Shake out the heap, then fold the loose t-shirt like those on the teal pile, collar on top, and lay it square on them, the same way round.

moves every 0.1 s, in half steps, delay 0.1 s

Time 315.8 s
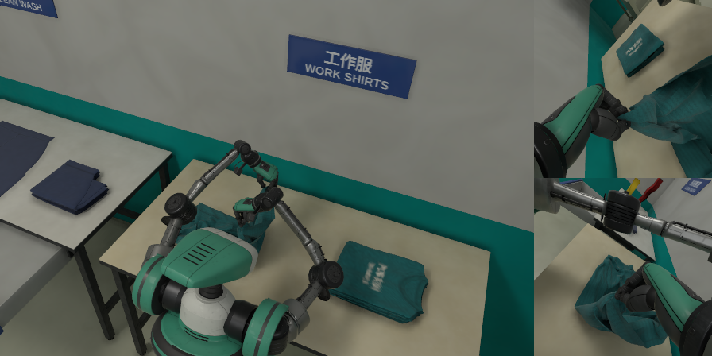C540 R481816558491600504417491555000t512548622i521543623m503553628r488547621l472549609e554823504 L507816605505599513406501534000t515464623i521451625m505456624r488453622l472451609e423803564

B501552499
B502556499
B502556498
B501551499
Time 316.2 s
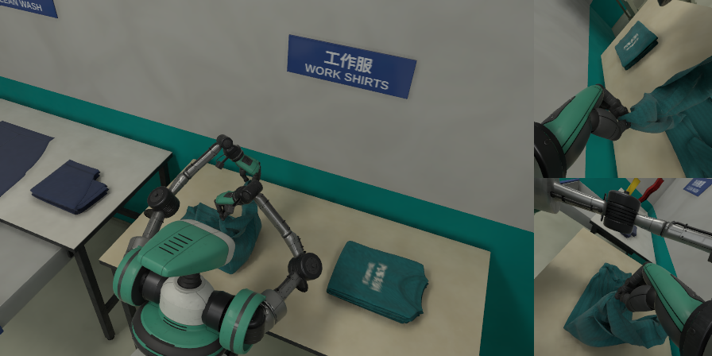C540 R462816568492600504417491556000t512548622i521543623m503553628r488547621l472549609e536823513 L487816615506599513406501534000t515464623i521451625m505456624r488453622l472451609e405803573

B501541499
B501528500
B500514500
hold
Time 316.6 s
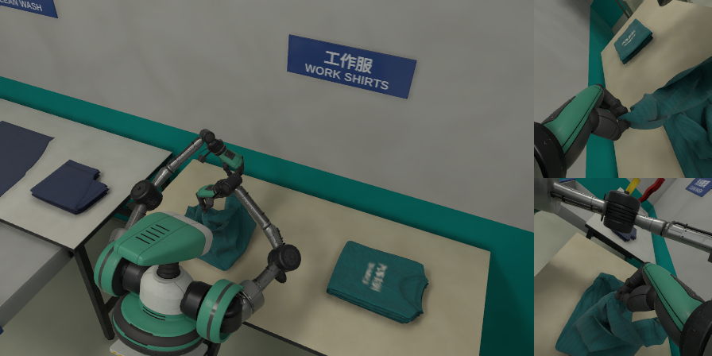C540 R446816576493600504418492556000t512548622i521543623m503553628r488547621l472549609e521823521 L471816624507599512406502534000t515464623i521451625m505456624r488453622l472451609e390803581

hold
hold
hold
hold
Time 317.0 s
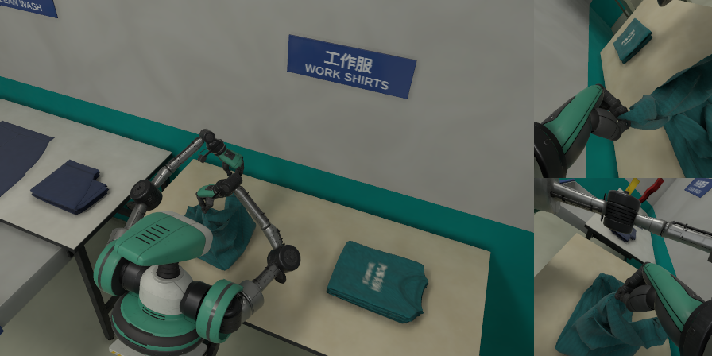C540 R446816576492600504418491556000t512548622i521543623m503553628r488547621l472549609e520823521 L472816623506599513406501534000t515464623i521451625m505456624r488453622l472451609e389803582

hold
L501498498
hold
hold
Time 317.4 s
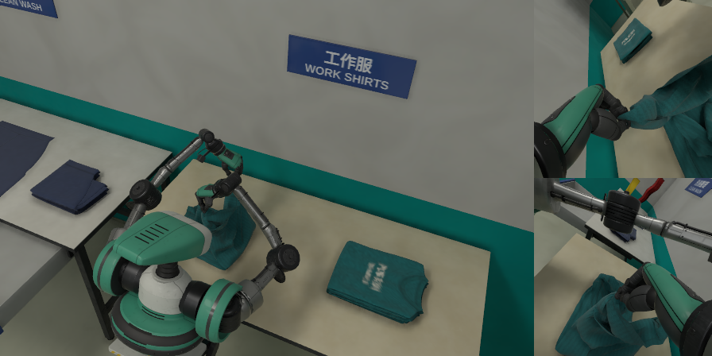C540 R446816576492600504418491556000t512548622i521543623m503553628r488547621l472549609e520823521 L472816623506599513406501534000t515464623i521451625m505456624r488453622l472451609e389803582

hold
hold
hold
R481516507501500502500 L485516512
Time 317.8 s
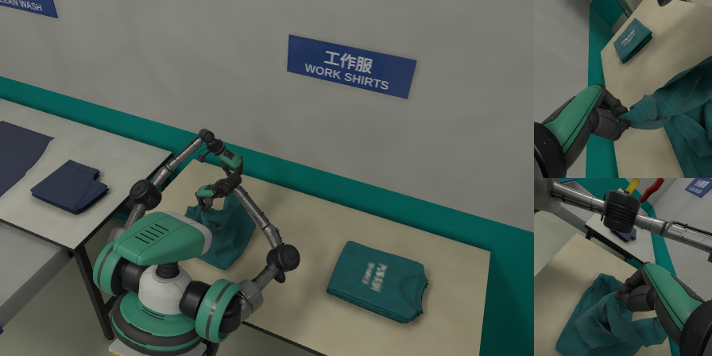C540 R446816576492600504418491556000t512548622i521543623m503553628r488547621l472549609e520823521 L471816623506599513406501534000t515464623i521451625m505456624r488453622l472451609e389803582

R464532518 L466532528502502499500
R452542523501500502500 L458542536
R452540523503500503500 L458540536500502500500
R456540520 L460540536500502500500
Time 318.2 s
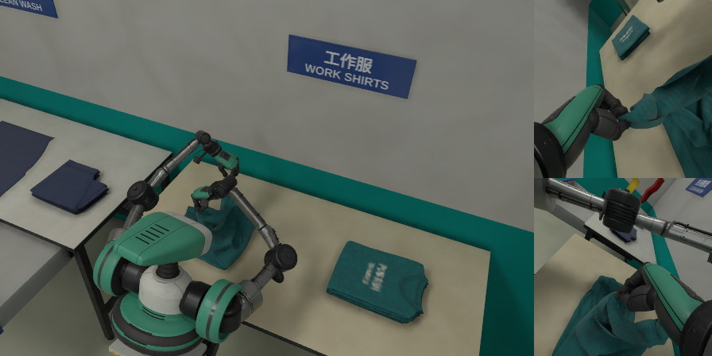C540 R440822579491600504418490556000t512548622i521543623m503553628r488547621l472549609e517826523 L466821628506599513406501535000t515464623i521451625m505456624r488453622l472451609e385807583

R456538520503498503500 L461538533502502499500
R454538521501498504500 L460540534
R456540520501500504500 L460540534501502502500
R462542519503500503500 L462542529501502502500
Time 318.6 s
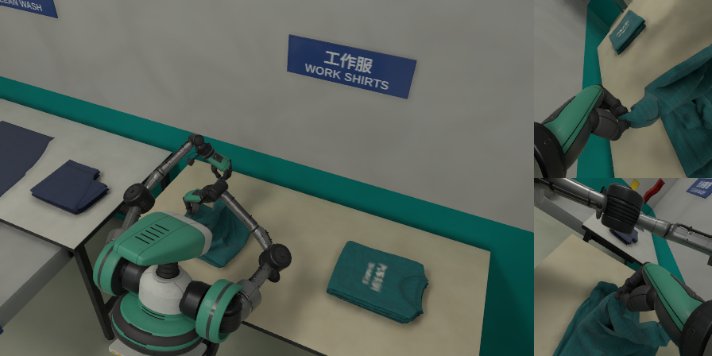C540 R430830584489599505417488555000t512548622i521543623m503553628r488547621l472549609e512830526 L458830636507599514407502536000t515464623i521451625m505456624r488453622l472451609e380812585

R467544517503500503500 L468544519500502500500
R469546517504500505500 L471546516500502500500e473520501
R469546517 L469546517
R469546517501500504500 L467544517500502500500
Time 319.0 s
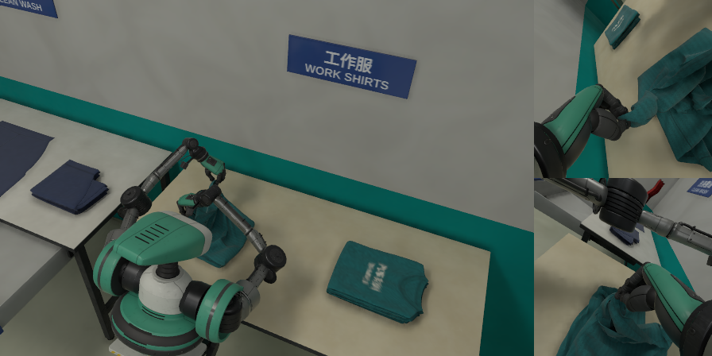C540 R423840588486599507418485555000t512548622i521543623m503553628r488547621l472549609e508835528 L451840641507599514407501538000t515464623i521451625m505456624r488453622l472451609e376816586

R469546517501502504500 L469544517500504500500
R469546517504502505500 L469546517
R471544516 L469546517
R471544516501500504500e484516502 L469546517502502501500
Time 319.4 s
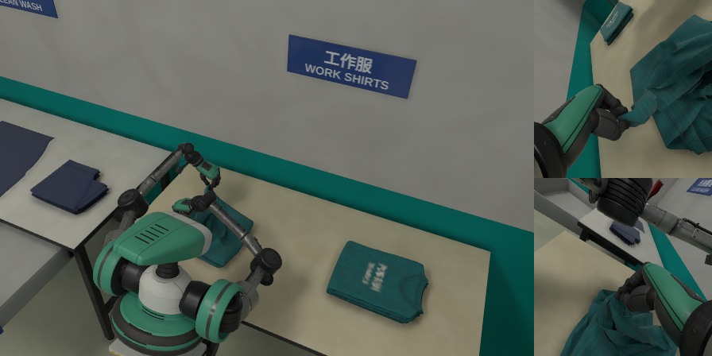C540 R416850592484598508418482555000t512548622i521543623m503553628r488547621l472549609e504841529 L444850645507599514408501539000t515464623i521451625m505456624r488453622l472451609e373821586

R471542516501500504500 L471542516
R482526509 L482526511
R494510502 L493510504
hold
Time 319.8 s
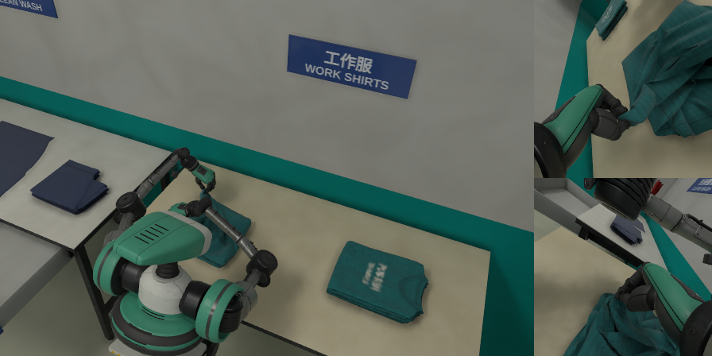C540 R411858595482598508419480555000t512548622i521543623m503553628r488547621l472549609e501844529 L439858648507599514408500540000t515464623i521451625m505456624r488453622l472451609e370824586

hold
R500498500
hold
hold
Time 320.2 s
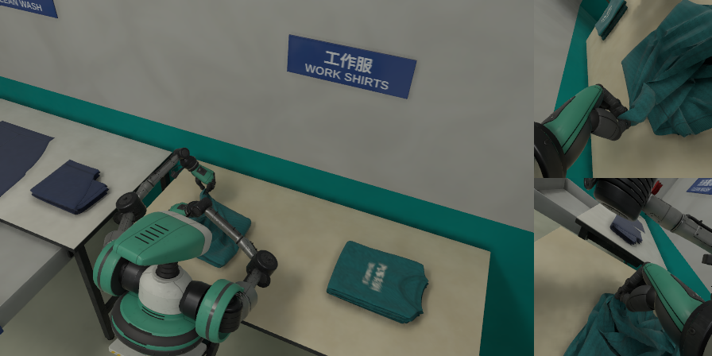C540 R411858595482598509419480555000t512548622i521543623m503553628r488547621l472549609e501844529 L439858648507599514408500540000t515464623i521451625m505456624r488453622l472451609e370824586

L501496498
hold
L500498500
hold
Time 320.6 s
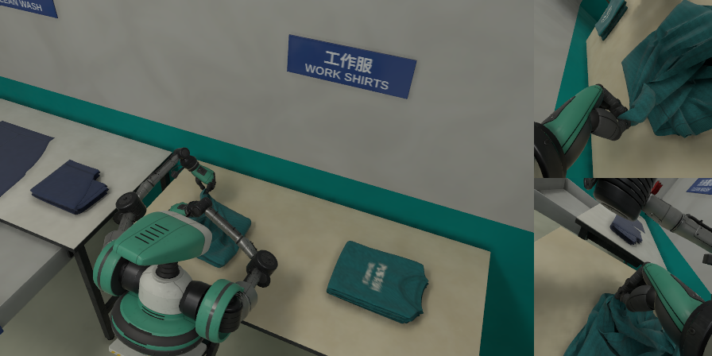C540 R411858595482598509419480555000t512548622i521543623m503553628r488547621l472549609e501844529 L439858648507599515408500540000t515464623i521451625m505456624r488453622l472451609e370824586

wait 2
R491512505 L488512501498500501500
R483524513 L474524505
R478532517 L467532509
R478532517 L467530509498500501500
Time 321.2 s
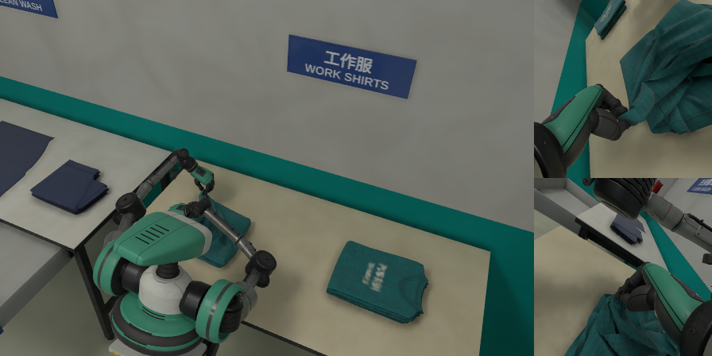C540 R409861597481598509419480555000t512548622i521543623m503553628r488547621l472549609e499845530 L436861649506599514408500540000t515464623i521451625m505456624r488453622l472451609e369825586

R477530515 L469530508
R481530514 L471530508t506464480i496525486m500505497
R486530510e491496505 L476530502498500501500
R494530508499500498500e502482506 L483526498
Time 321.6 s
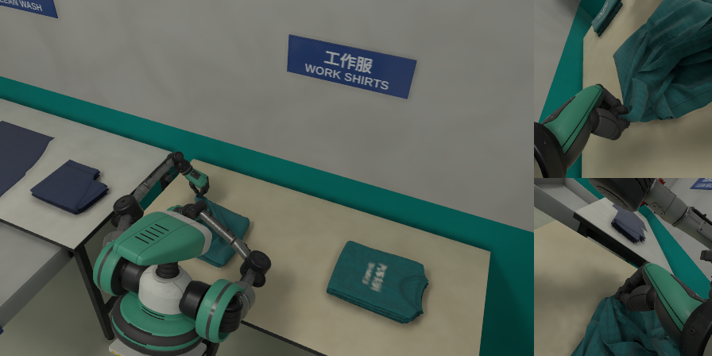C540 R404867600482598508419480555000t512548622i521543623m503553628r488547621l472549609e494847531 L430867651506599513408501540000t514462622i522450625m505460622r488453622l472451609e367828586

R498528507499500496500e502476508 L488524495499500502500
R497526505499500496500e500478508 L490524494499500502500
R499516502 L493516496498500501500
R499504498499500498500 L498506499
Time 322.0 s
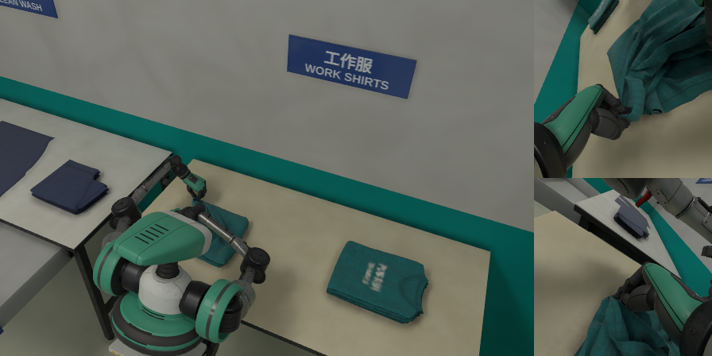C540 R403874602484598508418482555000t512548622i521543623m503553628r488547621l472549609e495843532 L427873650505599511408500540000t515462622i522450625m505460622r488453622l472451609e365831585

R499498498
hold
R500500500
Rt508530481i497483490m502483490r500501501l500501500 Lt505466482i496524487m500504497r499499500l500499500
Rt506513493i499497498m501496495r499510502l497509501 Lt503480491i498509495m499492501r499491501l498491501
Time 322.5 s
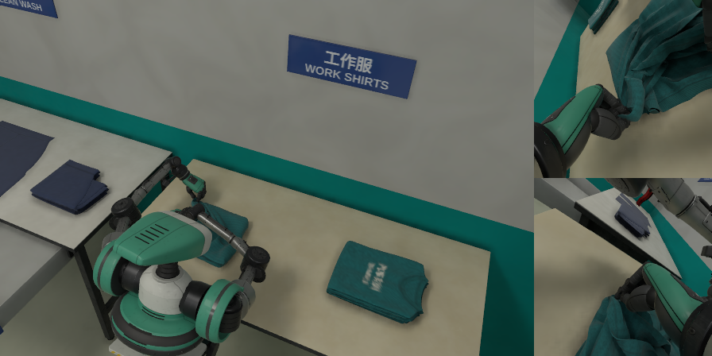C540 R403874602485599508418483555000t512548622i521543623m503553628r488547621l472549609e495842532 L427874650505599511408501540000t515462622i522450625m505460622r488453622l472451609e365831585

Rt504486501i501520503m500514498r499525502l498522501 Lt501506500i499486500m499473504r499481501l498479502
Rt503469503i502530502m500522497r500525500l500524500 Lt500522502i500476500m499463506r499472500l500473500
Rt504463504i500532501m501519498l503516499 Lt501527503i499474500m500475502r501480500
Rt502476502i499519500m501514499r501509498l502510499 Lt500519502m500487500r501491499
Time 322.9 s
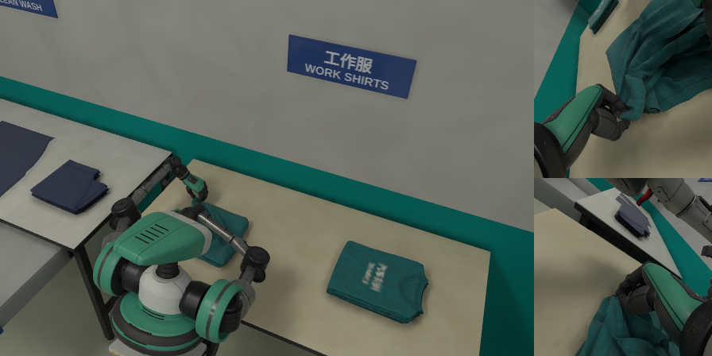C540 R403874602485599508418483555010t514538622i522559625m503565626r487568623l470568611e495842532 L427874650505599511408501540015t515467623i521438625m504435626r487435623l470432611e365831585

Rt500489500m500505500r500505499l501507499 Lt500506500i499494499m500496498r501495499l501495499
Ri500501500 Li500499500
Rr500502500 Li500501500m500499500
hold
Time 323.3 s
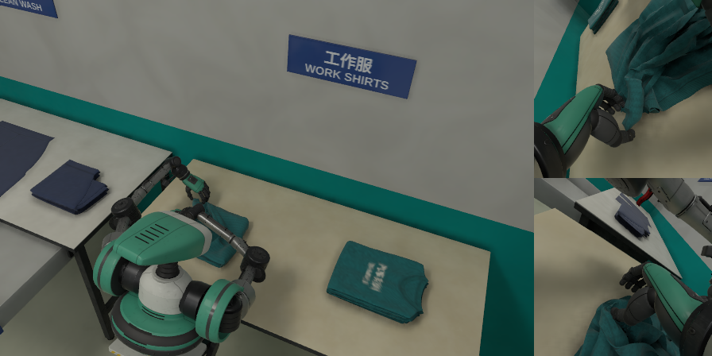C540 R403874602485599508418483555049t515514624i521578625m504578625r487577621l472580609e494842532 L427874650505599511408501540048t515485624i521422625m504423625r488423622l472420609e365831585

Rt500499500
hold
Rt500501500
hold
hold
Rt499501500
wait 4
R496486501e501482504 L496486501
R492474502t500501500e500462508 L492474502
R492468502e501454510 L490468503
